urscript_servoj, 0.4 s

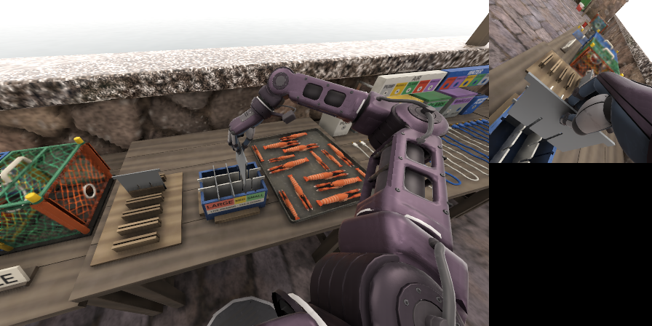R joints 111 70 -101 101 128 -68 -47, 449 -224 224, 2 8 -100, 27 96 8, 0, tips 13 35 104, 20 45 105, 5 45 104, -9 36 47, -18 35 42. Torso joints 635. Base. Head -31 44. Camera 121 -45 528, 62 -37 -69, -51 -86 0
servoj([1.9322, 1.2202, -1.7542, 1.7675, 2.2378, -1.1791, -0.8236])
rq_move(255)
set_thumb([0.013, 0.035, 0.104])
set_index([0.020, 0.045, 0.105])
set_middle([0.005, 0.045, 0.104])
set_ring([-0.009, 0.036, 0.047])
set_little([-0.018, 0.035, 0.042])
set_torso([0.635])
set_base([0.000, 0.000, 0.0000])
set_head([-0.5339, 0.7665])

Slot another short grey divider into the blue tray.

servoj([1.8738, 1.2306, -1.7666, 1.7877, 2.2102, -1.1287, -0.8486])
rq_move(253)
set_thumb([0.019, 0.072, 0.078])
set_index([0.014, 0.024, 0.093])
set_middle([0.003, 0.026, 0.092])
set_little([-0.018, 0.034, 0.043])
set_base([0.000, 0.000, 0.0001])
